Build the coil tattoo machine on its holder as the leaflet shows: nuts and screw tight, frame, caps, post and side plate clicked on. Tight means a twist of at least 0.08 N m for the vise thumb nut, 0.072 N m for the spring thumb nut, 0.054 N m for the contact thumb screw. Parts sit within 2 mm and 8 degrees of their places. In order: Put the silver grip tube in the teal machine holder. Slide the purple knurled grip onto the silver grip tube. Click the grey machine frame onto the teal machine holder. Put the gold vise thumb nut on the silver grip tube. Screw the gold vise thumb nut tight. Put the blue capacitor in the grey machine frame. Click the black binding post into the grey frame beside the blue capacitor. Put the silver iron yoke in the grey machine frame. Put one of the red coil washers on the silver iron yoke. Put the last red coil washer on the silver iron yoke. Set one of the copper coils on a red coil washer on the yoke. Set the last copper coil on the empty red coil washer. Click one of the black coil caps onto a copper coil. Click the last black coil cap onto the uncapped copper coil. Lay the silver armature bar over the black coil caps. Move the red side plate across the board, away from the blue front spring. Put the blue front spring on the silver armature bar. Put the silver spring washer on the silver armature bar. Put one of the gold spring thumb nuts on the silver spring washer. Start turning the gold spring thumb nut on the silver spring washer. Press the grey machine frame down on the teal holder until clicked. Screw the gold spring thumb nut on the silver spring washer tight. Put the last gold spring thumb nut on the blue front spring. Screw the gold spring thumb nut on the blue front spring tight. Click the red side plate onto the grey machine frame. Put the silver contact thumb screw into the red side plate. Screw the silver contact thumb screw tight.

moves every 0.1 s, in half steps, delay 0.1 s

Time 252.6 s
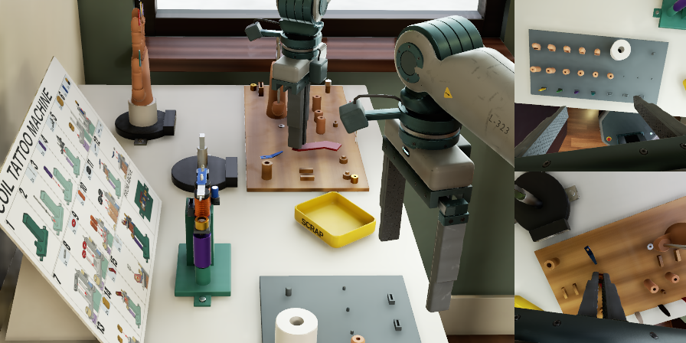C530 R522685591500600500545500589008e563601663 L547651451500600500475500597128e598597384

R503498499
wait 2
R503502499
R503508499
R503512499
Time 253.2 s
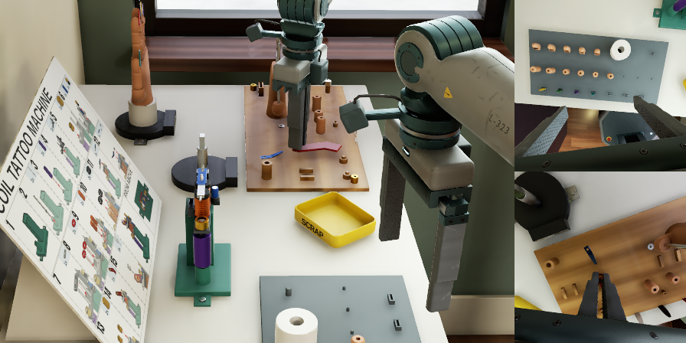C530 R522685591500600500545500589008e563601663 L547650451500600500475500597128e598597384

R502510501
R502508501
hold
R503502499
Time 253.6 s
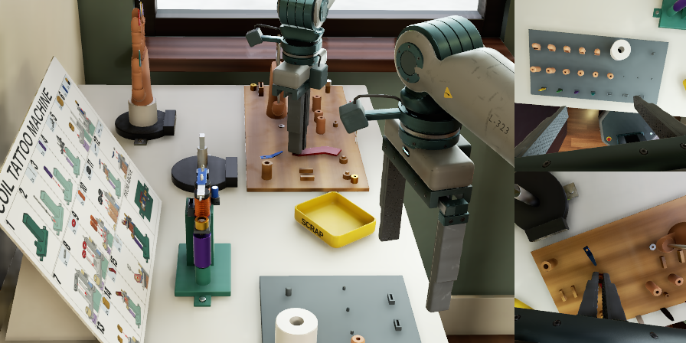C530 R522687591500600500545500589008e563602663 L547651451500600500475500597128e598597384

R503502499
hold
R501502498
R503498499
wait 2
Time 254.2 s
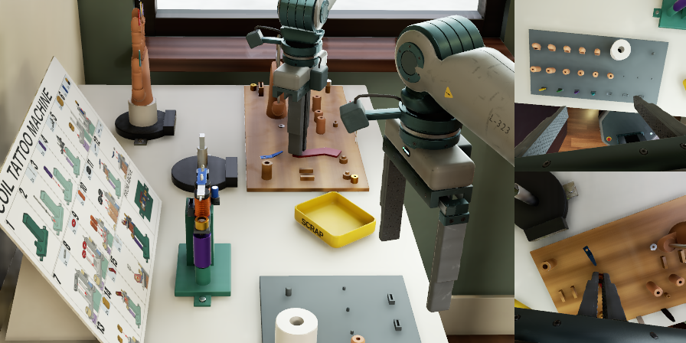C530 R522688591500600500545500589008e563603663 L547651451500600500475500597128e598597384

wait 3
R500498500500502500504
hold
R500496500500500500513
R503496499
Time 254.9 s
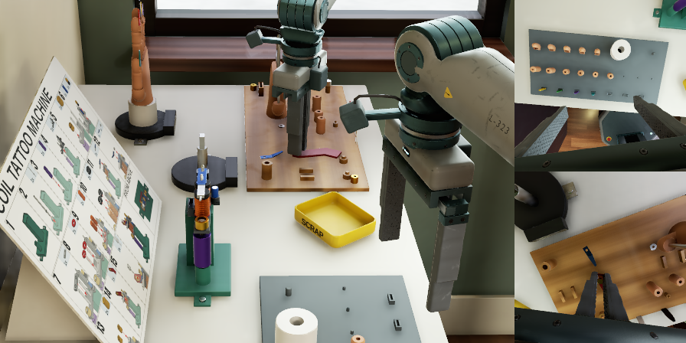C530 R522688591500600500546500589012e563603663 L547650451500600500475500597128e598597384

hold
R503498499
hold
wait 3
R488488507
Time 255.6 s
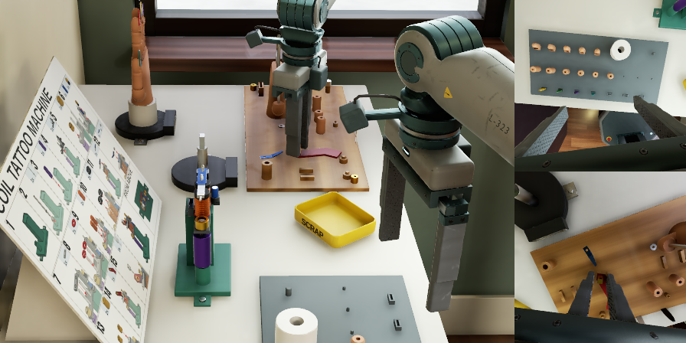C530 R522688591500600500545500589024e563603663 L547650451500600500475500597128e598597384

R471480515
R459476521500494500500
R458482520500486500500
R467488513500464500500
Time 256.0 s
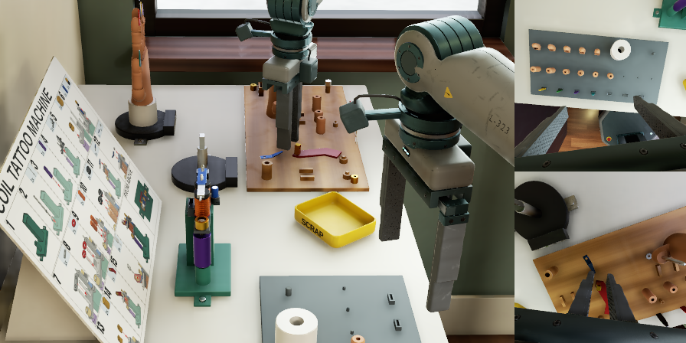C530 R517685593500600500543500590024e563601663 L547650451500600500475500597128e598597384

R482492505499440502500
R491496500499424502500
R495498497500418500500
R495498496502416501500
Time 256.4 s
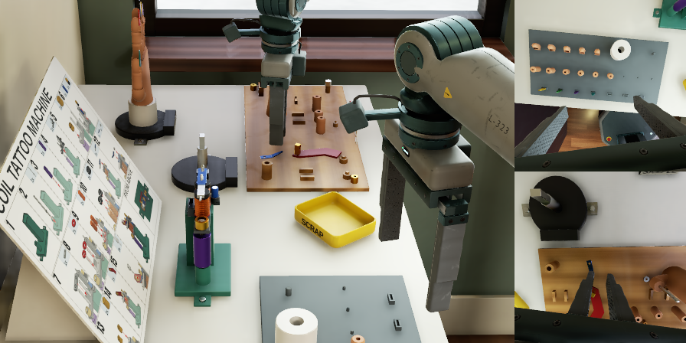C530 R513684594500600499509501600024e562600663 L547651451500600500475500597128e598597384

R495498496502414501500
R495498496500414500500e488492492
R496498494500414500500
R496498494500414500500
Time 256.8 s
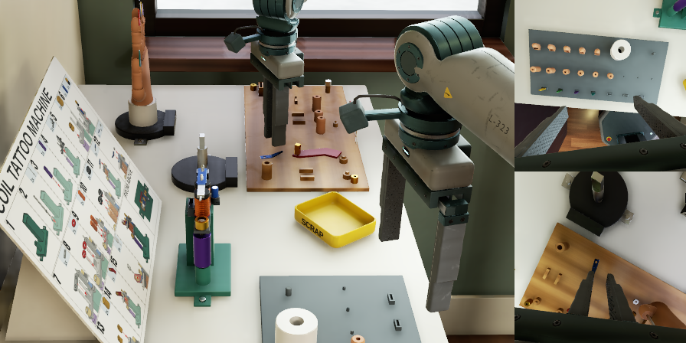C530 R512684594500600500457500590024e561600662 L547651451500600500475500597128e598597384

R499498493500414500500
R499498493500414500500
R499498493500414500500
R498498495500414500500
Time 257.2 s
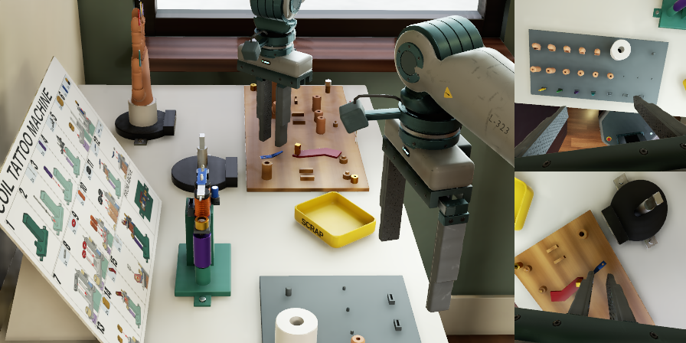C530 R511684593501600500417501556024e559599661 L547650451500600500475500597128e598597384

R498498495499416502494e490490493
R498498495499416502500
R496498494499416502500
R498498495500414500500
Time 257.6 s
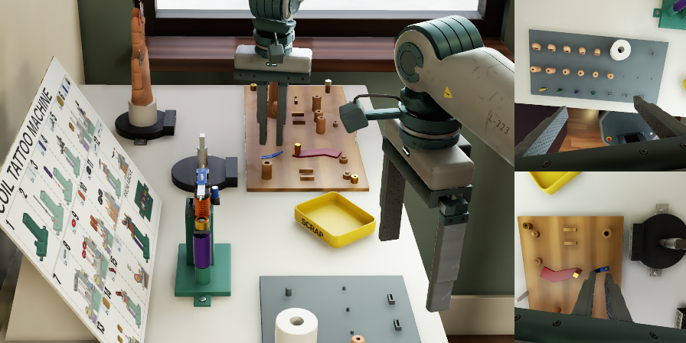C530 R510684592500600500400500506018e558597660 L547650451500600500475500597128e598597384

R495498496500414500500
R497498496500414500500
R498500495500414500500
R498500495500414500500
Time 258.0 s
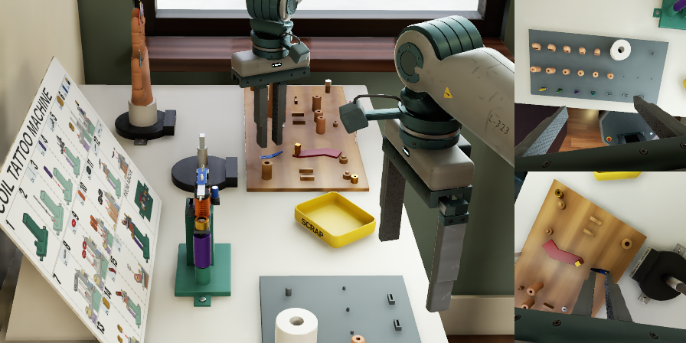C530 R509684591501600500411500455018e557597659 L547651451500600500475500597128e598597384

R498498495500414500500
R496498494499416502500e489492490
R497498492499416502500
R499498493499414502500
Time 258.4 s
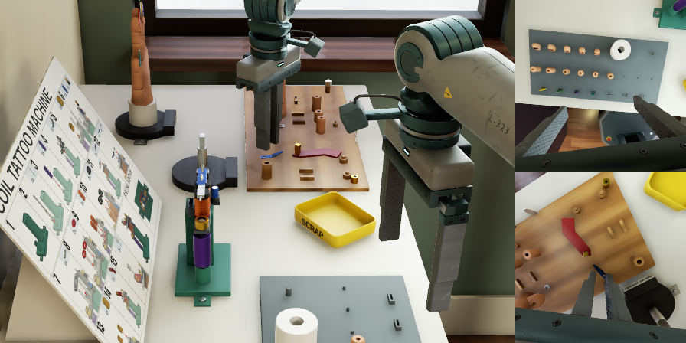C530 R508685590500600500446500416018e556596658 L547650451500600500475500597128e598597384

R498498495500414500500
R498498495502418501500
R498498495500422500500
R499498497500436500500
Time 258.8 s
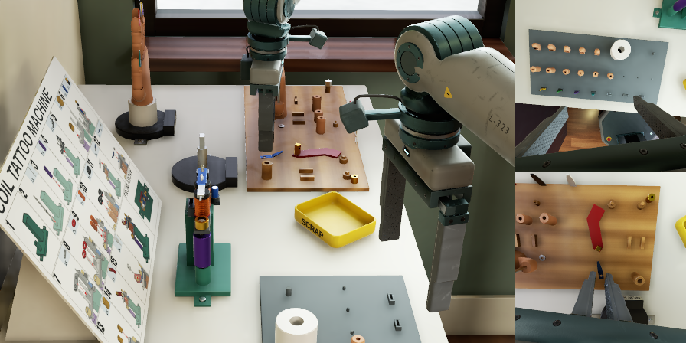C530 R508685589500600500495500400018e555595657 L547651451500600500475500597128e598597384

R499498497500454500500
R501498498500474500500
hold
hold
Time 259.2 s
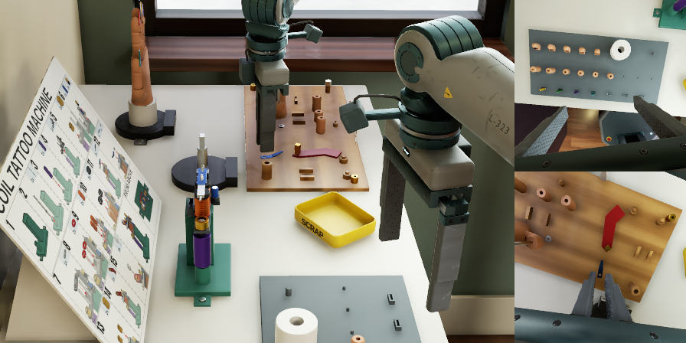C530 R507685589500600500522500402018e554595656 L547651451500600500475500597128e598597384

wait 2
R502502501
R502506501
R502510501500498500500
R503512499
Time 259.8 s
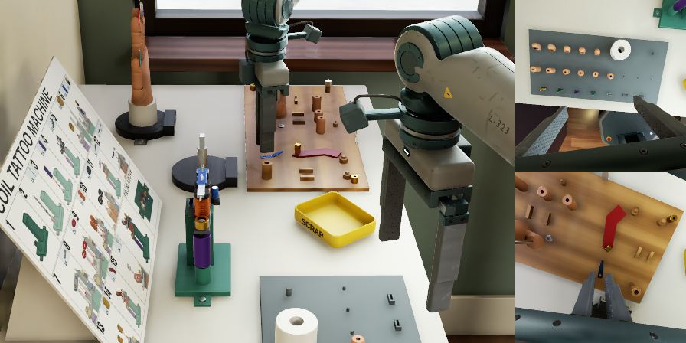C530 R507685589500600500522500402018e554595656 L547650451500600500475500597128e598597384

R503512499
R501512498
R501510498
R503510499
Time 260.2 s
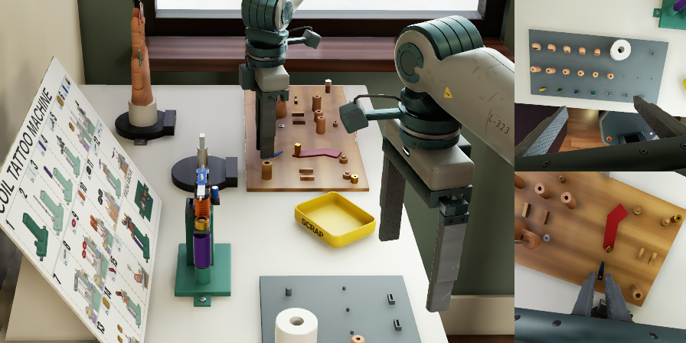C530 R507688589501600500523500403018e554596656 L547650451500600500475500597128e598597384

R502508501
hold
R503502499
R503502499
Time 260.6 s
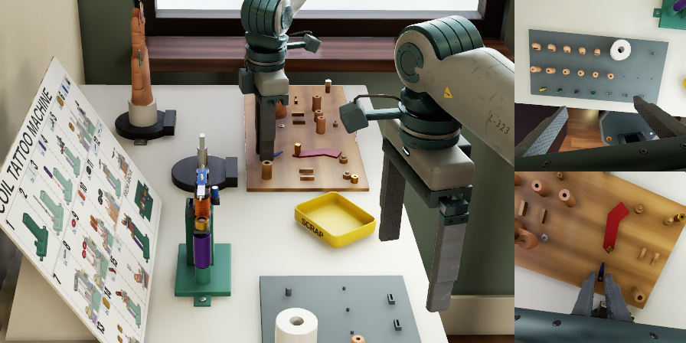C530 R507690589501600500523500403018e554597656 L547651451500600500475500597128e598597384

hold
R502502501
hold
R503498499
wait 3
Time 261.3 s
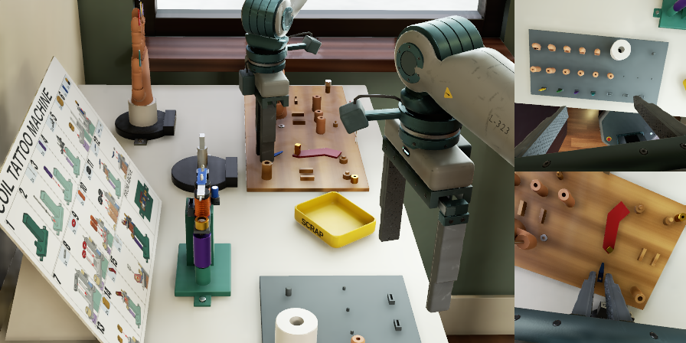C530 R507690589500600500523500403018e554597656 L547651451500600500475500597128e598597384

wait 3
R502498501499500502497
R502498501499500502496
hold
R501498498500500500497
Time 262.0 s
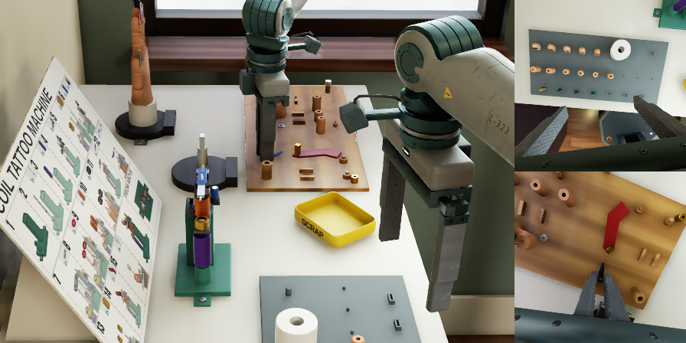C530 R507690589500600500523500403014e554597656 L547651451500600500475500597128e598597384

hold
R501498498500500500497
hold
hold
